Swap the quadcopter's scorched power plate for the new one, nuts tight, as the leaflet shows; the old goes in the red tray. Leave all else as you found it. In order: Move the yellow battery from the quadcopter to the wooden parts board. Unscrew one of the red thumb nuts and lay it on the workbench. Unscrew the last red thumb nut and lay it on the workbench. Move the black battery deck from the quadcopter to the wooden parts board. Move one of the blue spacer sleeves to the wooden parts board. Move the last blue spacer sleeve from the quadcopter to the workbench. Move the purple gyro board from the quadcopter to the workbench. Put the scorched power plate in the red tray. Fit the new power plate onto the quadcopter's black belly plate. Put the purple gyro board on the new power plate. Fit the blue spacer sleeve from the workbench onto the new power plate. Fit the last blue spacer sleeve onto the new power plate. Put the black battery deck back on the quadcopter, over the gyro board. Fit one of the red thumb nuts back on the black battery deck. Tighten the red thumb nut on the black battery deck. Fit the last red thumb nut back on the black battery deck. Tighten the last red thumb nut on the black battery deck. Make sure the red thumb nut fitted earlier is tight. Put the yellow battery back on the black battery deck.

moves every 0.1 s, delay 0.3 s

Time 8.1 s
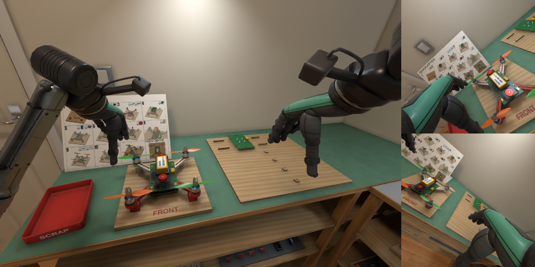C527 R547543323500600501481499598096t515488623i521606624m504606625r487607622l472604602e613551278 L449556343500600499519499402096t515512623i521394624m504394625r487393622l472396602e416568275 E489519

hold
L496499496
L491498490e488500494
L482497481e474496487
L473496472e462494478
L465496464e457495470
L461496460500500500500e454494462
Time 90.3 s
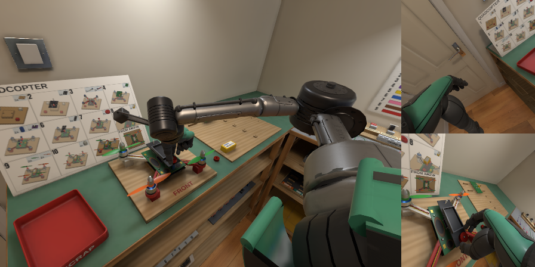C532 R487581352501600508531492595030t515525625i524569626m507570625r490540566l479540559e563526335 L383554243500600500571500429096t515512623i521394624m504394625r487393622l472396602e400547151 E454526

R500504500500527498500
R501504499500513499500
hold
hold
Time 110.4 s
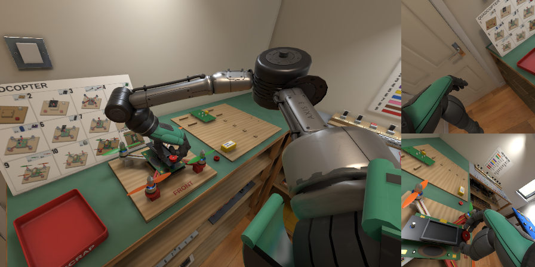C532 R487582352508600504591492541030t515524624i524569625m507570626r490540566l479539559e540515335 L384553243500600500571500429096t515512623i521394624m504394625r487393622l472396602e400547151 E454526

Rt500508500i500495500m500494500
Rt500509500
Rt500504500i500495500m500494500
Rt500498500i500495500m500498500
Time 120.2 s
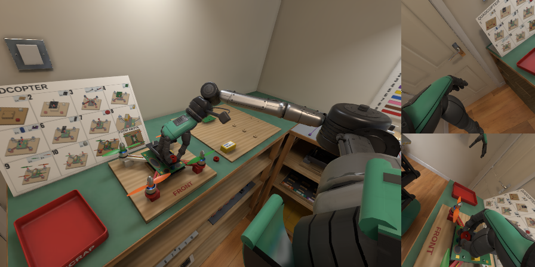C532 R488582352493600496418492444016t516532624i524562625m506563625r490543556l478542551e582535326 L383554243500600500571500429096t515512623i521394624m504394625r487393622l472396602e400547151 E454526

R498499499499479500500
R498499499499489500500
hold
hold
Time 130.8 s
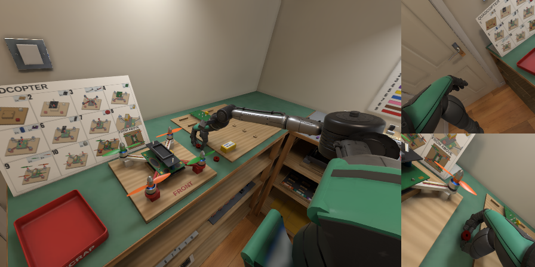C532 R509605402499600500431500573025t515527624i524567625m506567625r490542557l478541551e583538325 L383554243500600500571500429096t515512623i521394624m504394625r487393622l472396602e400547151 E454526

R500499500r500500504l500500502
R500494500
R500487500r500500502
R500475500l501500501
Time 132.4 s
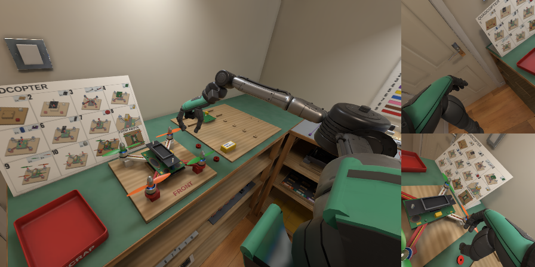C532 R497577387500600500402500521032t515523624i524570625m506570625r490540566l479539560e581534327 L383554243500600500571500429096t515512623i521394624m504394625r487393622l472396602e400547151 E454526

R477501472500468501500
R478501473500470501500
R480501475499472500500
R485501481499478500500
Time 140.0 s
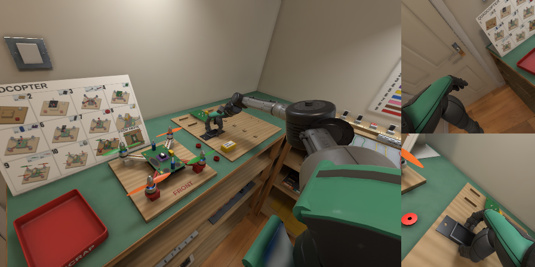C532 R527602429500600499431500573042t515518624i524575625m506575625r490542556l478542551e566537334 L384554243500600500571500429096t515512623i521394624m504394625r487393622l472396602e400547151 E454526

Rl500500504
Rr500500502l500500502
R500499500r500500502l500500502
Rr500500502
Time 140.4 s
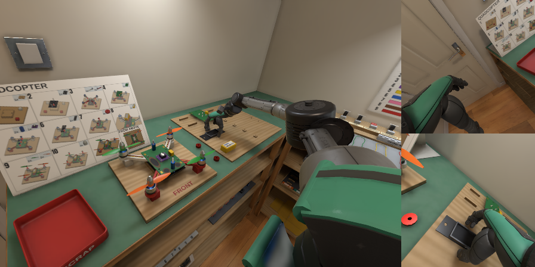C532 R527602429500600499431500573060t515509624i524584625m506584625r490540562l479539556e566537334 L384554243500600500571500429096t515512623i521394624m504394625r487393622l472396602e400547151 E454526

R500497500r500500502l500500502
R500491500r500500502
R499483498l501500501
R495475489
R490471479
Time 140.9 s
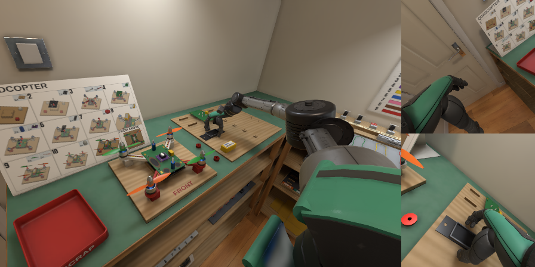C532 R527602429500600499431500573060t515509624i524584625m506584625r490540564l478539558e566537334 L384554243500600500571500429096t515512623i521394624m504394625r487393622l472396602e400547151 E454526

R484472467
R479476458
R477480454
R476481454
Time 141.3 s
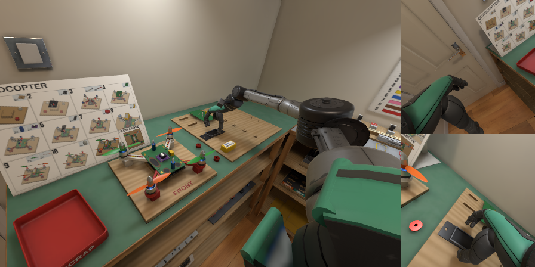C532 R525593425500600500432500573060t515509624i524584625m506584625r490540566l479539559e573534331 L384554243500600500571500429096t515512623i521394624m504394625r487393622l472396602e400547151 E454526

R476482454
R476482453
R477484452
R476487452
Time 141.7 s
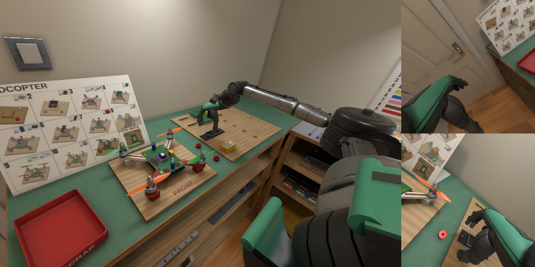C532 R515584407500600500432500573060t515509624i524584625m506584625r490540566l479539559e585536324 L384554243500600500571500429096t515512623i521394624m504394625r487393622l472396602e400547151 E454526

R475490452499499500500
R475493451
R476497451
R476502451
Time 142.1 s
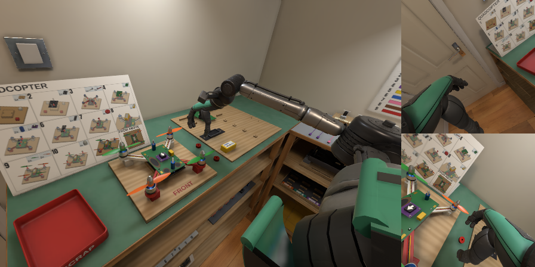C532 R505577387499600500432499573060t515509624i524584625m506584625r490540566l479539559e590539320 L384554243500600500571500429096t515512623i521394624m504394625r487393622l472396602e400547151 E454526

R477504454
R479506460500500499500
R485505472
R491503483
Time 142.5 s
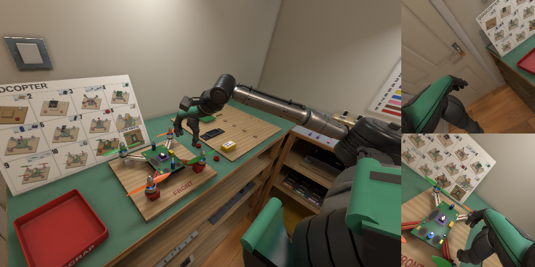C532 R495575366499600500431499573060t515509624i524584625m506584625r490540566l479539559e591539319 L384554243500600500571500429096t515512623i521394624m504394625r487393622l472396602e400547151 E454526

R496502491
R498501495
R499500497
hold
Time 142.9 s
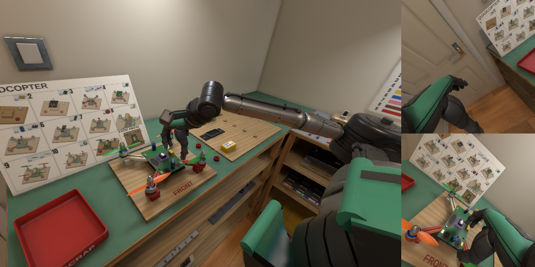C532 R488577354500600501431500573060t515509624i524584625m506584625r490540566l479539559e589538321 L384554243500600500571500429096t515512623i521394624m504394625r487393622l472396602e400547151 E454526

R499500499
hold
hold
hold
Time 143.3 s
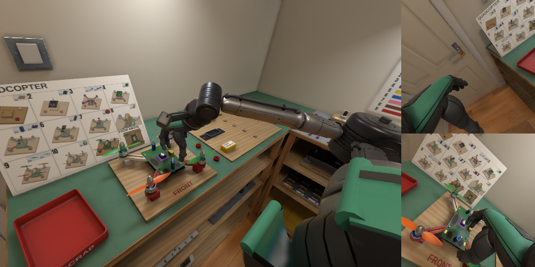C532 R487578352500600500431500573060t515509624i524584625m506584625r490540566l479539559e589538321 L384554243500600500571500429096t515512623i521394624m504394625r487393622l472396602e400547151 E454526

R500502500t500506500i500494500m500495500
R500504499t500511500i500488500m500489500
R500505499t500512500i500488500m500488500
R500505499499499501500t500503500i500498500m500499500
R500505499t501516497i499493499m500493498r500500498l500500498
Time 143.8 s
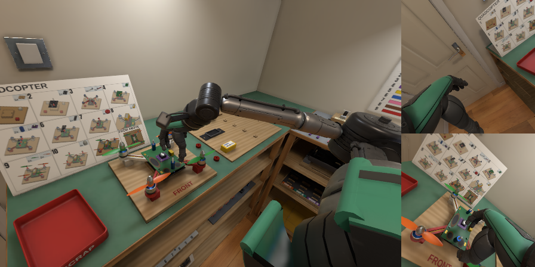C532 R487578352500600500431500573058t515510624i524583625m506583625r490540566l479539559e589538321 L384554243500600500571500429096t515512623i521394624m504394625r487393622l472396602e400547151 E454526

R501507500500500500500t500502500i500498500m500497500r500500501l500499500
R501513500t500504500i500497500m500498500r500500501
R500517499t501516496i499490498m500492498r500501499l500500499
R500515499t500498500i500501500m500500501r500501500l500500501
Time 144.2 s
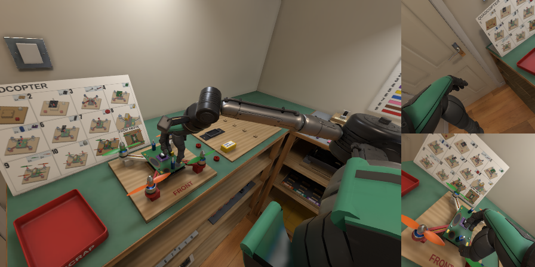C532 R487580351499600499431500572037t515521624i524573625m506575625r490540565l479539559e589538321 L384554243500600500571500429096t515512623i521394624m504394625r487393622l472396602e400547151 E454526

R500510500i500503501m500501501r500500501
R500506501l500500501
R500503500t500495501
hold
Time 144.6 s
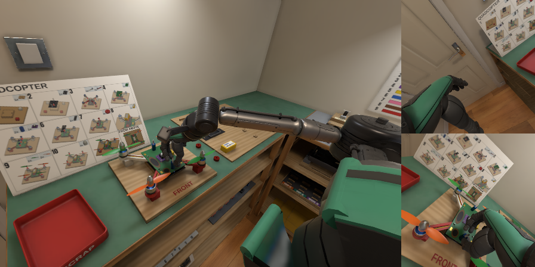C532 R487586351500600500431500572017t516534622i523565624m506567624r490541565l479539558e589538321 L384554243500600500571500429096t515512623i521394624m504394625r487393622l472396602e400547151 E454526

hold
hold
Rt500506500i500494500m500495500
hold
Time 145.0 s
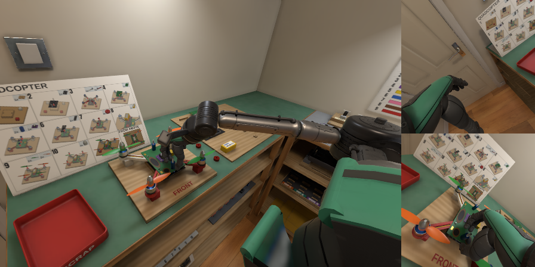C532 R487588351500600500431500572033t515522624i524571626m506571625r490540566l478539560e589539321 L384554243500600500571500429096t515512623i521394624m504394625r487393622l472396602e400547151 E454526

Ri500493500m500495500
Rt500504500i500493499m500495500
Rt500504500i500493499m500495500
Rt500504500i500494500m500495500
Rt500504500i500496500m500495500
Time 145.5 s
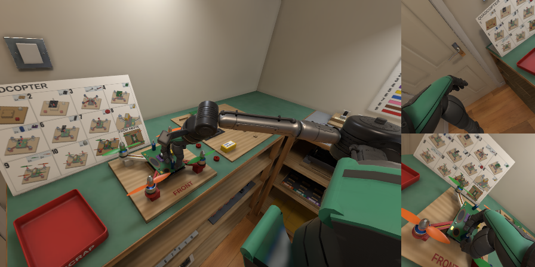C532 R487588351500600500431500572022t515528624i524564626m506566625r490540566l478539560e589539321 L384554243500600500571500429096t515512623i521394624m504394625r487393622l472396602e400547151 E454526

Rt500504500i500496500m500495500
Rt500504500i500495500m500495500
Rt499500500i500495500m500495500
R500498500t500504499i499499499m500498499r500500499
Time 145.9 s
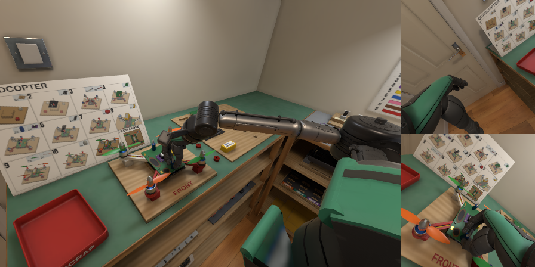C532 R487588351500600500431500572010t515533624i524557625m506559625r490540566l478539560e589539321 L384554243500600500571500429096t515512623i521394624m504394625r487393622l472396602e400547151 E454526

R500495500t501511497i499497498m500496498r500500497l501501498
R501487500t502517494i498495497m499494496
R500478500i499494497r500500497l501500497
R500474500t500513496i499493498m499493497r500500497l501500498
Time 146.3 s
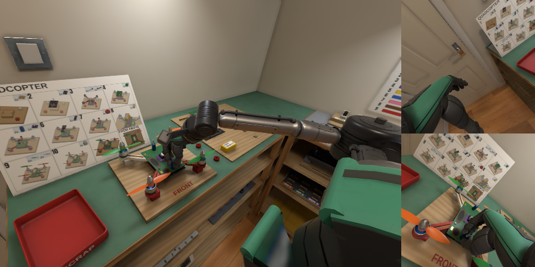C532 R487587351500600500431500572007t515533625i524555626m506556626r490540566l478539559e589539321 L384554243500600500571500429096t515512623i521394624m504394625r487393622l472396602e400547151 E454526

R500476500t499510497m500495498r500500497l500500498
R500484500t499508498i498493498r500500497l500500498
Rt499509497r500500497l500500498
R500498500i498495498l500501498
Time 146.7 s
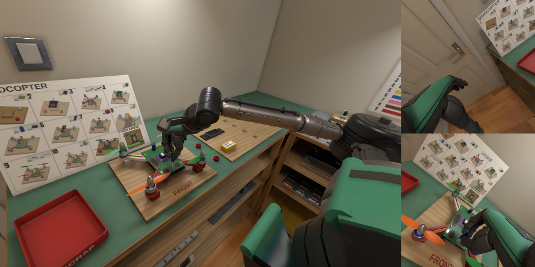C532 R487579351500600500431500572004t516537624i524555625m505556625r490540562l479539556e589538321 L384554243500600500571500429096t515512623i521394624m504394625r487393622l472396602e400547151 E454526

Rr500501497l500501498
hold
R502499503l500501498
R507499510
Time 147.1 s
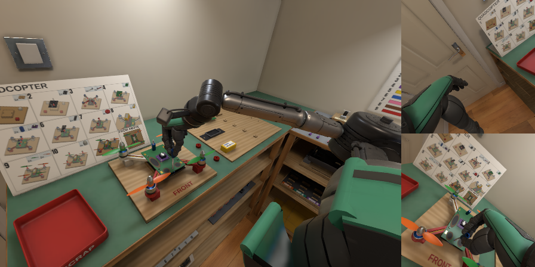C532 R487576351500600500431500572004t516536624i523555625m506556625r490540559l479540554e589537321 L384554243500600500571500429096t515512623i521394624m504394625r487393622l472396602e400547151 E454526

R515499520r499501499
R523498531500500501500
R529499539
R533500544501500501500t499511496i499493497m500494497r500502499
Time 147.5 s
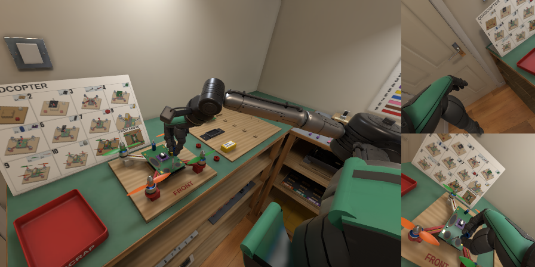C532 R489576354500600500431500572004t516536624i523555625m506556625r490541557l478541551e589538321 L384554243500600500571500429096t515512623i521394624m504394625r487393622l472396602e400547151 E454526

R534502546501501501500t499513496e508507490
R533504546501501501500t500515495i498492497m500493497e504507494
R532509545501500501500
R532515544501500501500
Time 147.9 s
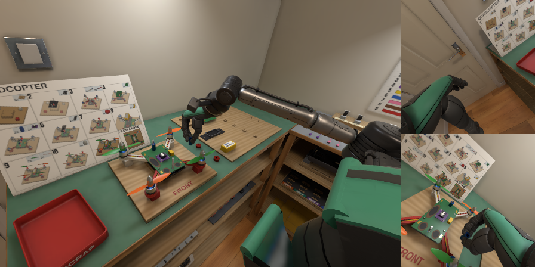C532 R502575371498600500431499572004t515536624i524554625m506556625r490543556l478541551e594540316 L384553243500600500571500429096t515512623i521394624m504394625r487393622l472396602e400547151 E454526

R532522542501501501500t500514495
R530525540501501501500
R526529536
R521533529501500501500
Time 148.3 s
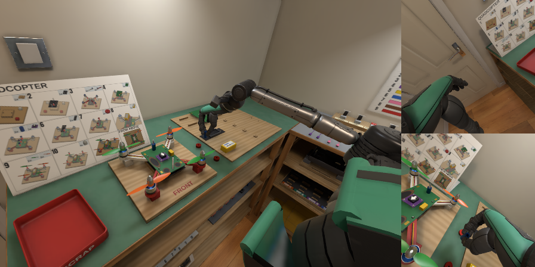C532 R515580390497600501431497572004t515537624i523555625m506556625r490543556l478541551e595541315 L384553243500600500571500429096t515512623i521394624m504394625r487393622l472396602e400547151 E454526

R514531519
R506525508
R501517501
R499510499t500512496i499493498m500493497
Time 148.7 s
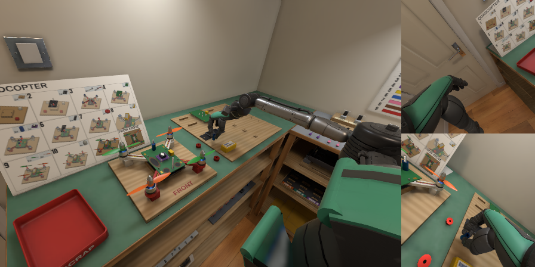C532 R526593404496600501431496573004t515537624i523555625m506556625r490543556l478541551e593540317 L384553243500600500571500429096t515512623i521394624m504394625r487393622l472396602e400547151 E454526

R499505499t500509497i499495498m500494497
hold
hold
hold
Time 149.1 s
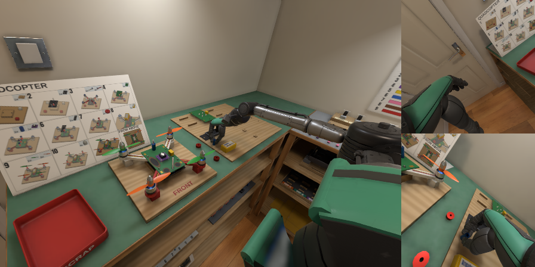C532 R527600405495600502431496573004t515536624i524555626m506556625r490543556l478541551e592540318 L384553243500600500571500429096t515512623i521394624m504394625r487393622l472396602e400547151 E454526

Rt500505499i500497499m500497499
Rt500501500i500500501m500500501
Rt500499500i500501500m500501500
Rt500499500i499502500m500502500
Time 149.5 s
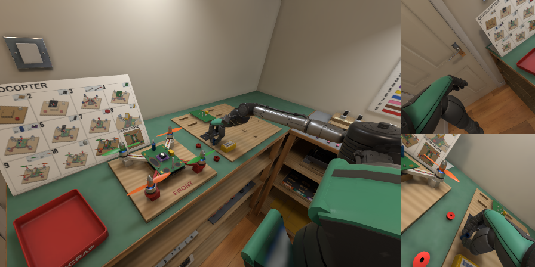C532 R526600405495600502431496573004t515536624i524554625m506556625r490543556l478541551e592540318 L384553243500600500571500429096t515512623i521394624m504394625r487393622l472396602e400547151 E454526

Rt500498499i500502499m500502499
Rt500497500i500503500m500503500
Rt500492500i500511500m500509500r500498504l500499502
Rt500489500i500513500m500512500r500499503l501498505
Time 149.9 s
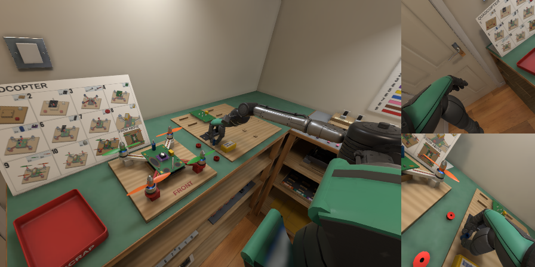C532 R526600405495600502431496573008t515534625i524556626m506558626r490543556l478541551e592540318 L384553243500600500571500429096t515512623i521394624m504394625r487393622l472396602e400547151 E454526

Rt500492500r500498507
Ri500505500r500500504l500499503
Rr500500504l500500502
Rr500500502l500500502
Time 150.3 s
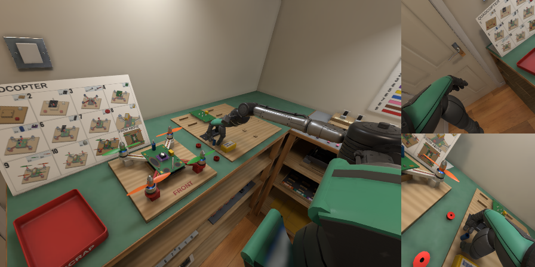C532 R526600405495600502432496573028t515525624i524568625m506568625r490542559l479540554e592540318 L384553243500600500571500429096t515512623i521394624m504394625r487393622l472396602e400547151 E454526

Rr500500502
R500499500l500500502
R500494500r500499501
R500486500r500499501l501500501
R495477496r500499501
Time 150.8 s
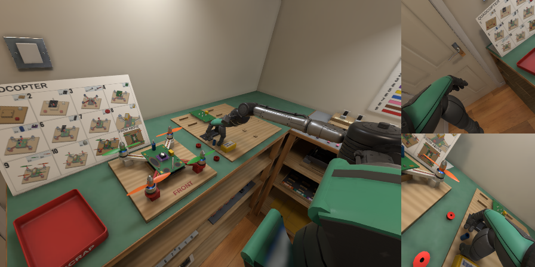C532 R526600405495600502431496573033t515523624i524570625m506571625r490541564l478539558e592540318 L384553243500600500571500429096t515512623i521394624m504394625r487393622l472396602e400547151 E454526

R484469491
R472467485500500499500
R461468480499500499500
R455473476499500499500
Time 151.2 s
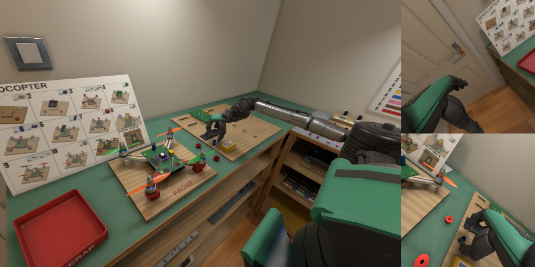C532 R525593404495600502432496573033t515523624i524570625m506571625r490540566l479539559e592540318 L384553243500600500571500429096t515512623i521394624m504394625r487393622l472396602e400547151 E454526

R453478475
R452484474499499499500
R450488473499499498500
R449491473e476487516 Le500500499
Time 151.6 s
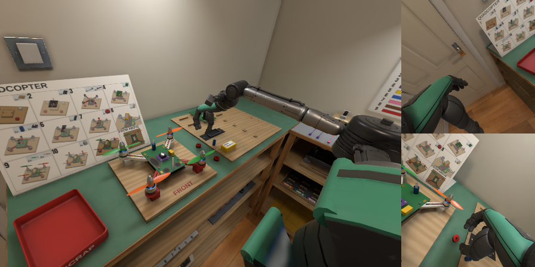C532 R508580395497600501432497573033t515523624i524570625m506571625r490540566l479539559e590538320 L384553243500600500571500429096t515512623i521394624m504394625r487393622l472396602e400547151 E454526

R449495473
R451498474500500499500
R455505474
R463505479
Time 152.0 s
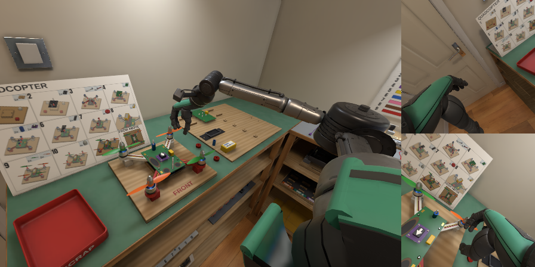C532 R487576384499600501431499572033t515523624i524570625m506571625r490540566l479539559e581535327 L384554243500600500571500429096t515512623i521394624m504394625r487393622l472396602e400547151 E454526

R476505487
R487502493
R494501496
R497501498
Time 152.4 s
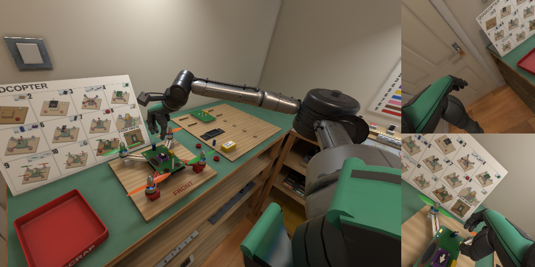C532 R470577375500600500431500573033t515523624i524570625m506571625r490540566l479539559e570530333 L384554243500600500571500429096t515512623i521394624m504394625r487393622l472396602e400547151 E454526

R498500499
hold
hold
hold
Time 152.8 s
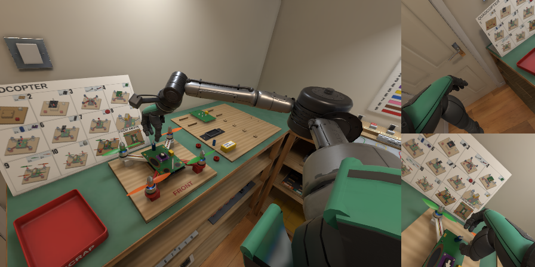C532 R467578373500600500431499572033t515523624i524570625m506571625r490540566l479539559e567530334 L384554243500600500571500429096t515512623i521394624m504394625r487393622l472396602e400547151 E454526

hold
R501506500499500499500
R501512501
R501518501e499499501
R500521500e500501500
R500516500
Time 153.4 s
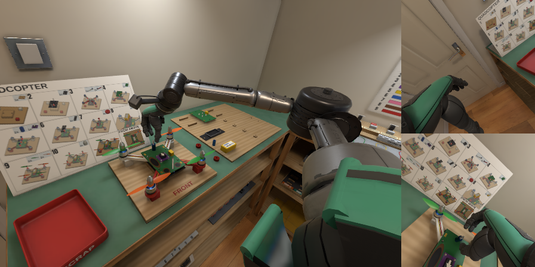C532 R467579373500600500431501572033t515523624i524570625m506571625r490540566l479539559e567530334 L384554243500600500571500429096t515512623i521394624m504394625r487393622l472396602e400547151 E454526

R500511500
R500504500
R500502499
hold
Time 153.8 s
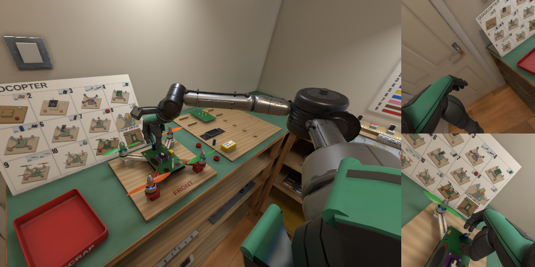C532 R467586374501600499431501572033t515523624i524570625m506571625r490540566l479539559e566530334 L384553243500600500571500429096t515512623i521394624m504394625r487393622l472396602e400547151 E454526

hold
R501500500
hold
Rt500503500i500497500m500497500
Rt500505500i500495500m500495500
Ri500495500m500495500
Rt500504500i500495500m500495500
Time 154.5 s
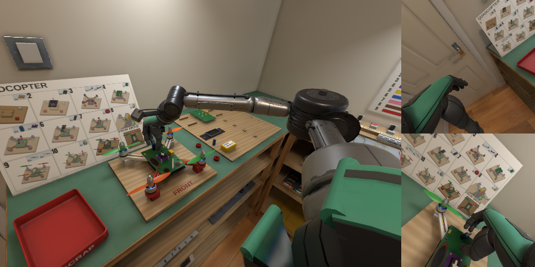C532 R467587373500600500431501572033t515523624i524570625m506571625r490540566l479539559e566531334 L384553243500600500571500429096t515512623i521394624m504394625r487393622l472396602e400547151 E454526

Rt500504500i500495500m500495500
Rt500504500i500495500m500495500
Rt500504500i500495500m500495500
Rt500504500i500495500m500495500
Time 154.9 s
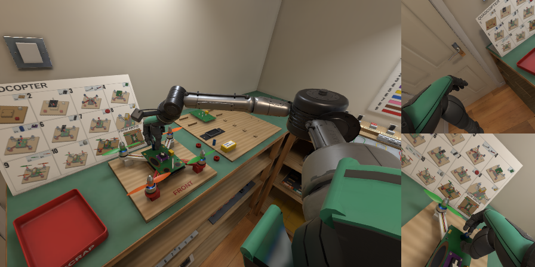C532 R467587373500600500431501572022t515528624i524565625m506566625r490540566l479539559e566531334 L384553243500600500571500429096t515512623i521394624m504394625r487393622l472396602e400547151 E454526

Rt500504500i500495500m500495500
Rt500504500i500494500m500495500
Rt500505500i500499500m500499500
Rt500505498i499497498m500497498
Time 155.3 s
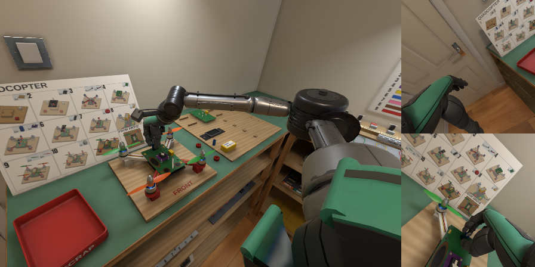C532 R467587373500600500431501572011t515532624i524559626m506559625r490540566l479539559e566531334 L384553243500600500571500429096t515512623i521394624m504394625r487393622l472396602e400547151 E454526

Rt501511496i498495497m500495497r500500497l500500498
R500500500t502515494i498491497m499492496
R500499500i498492497r500500497l501500497
R500496500r500500497
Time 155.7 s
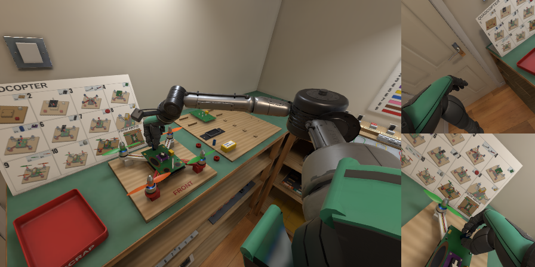C532 R467587373500600500431501572007t515535625i524557626m506557626r490540566l479539559e566531334 L384553243500600500571500429096t515512623i521394624m504394625r487393622l472396602e400547151 E454526

R500491500t500513496i498492497l501501498
R500482500r500500497l500500498
R500475500
R500475500r500501497l500500498
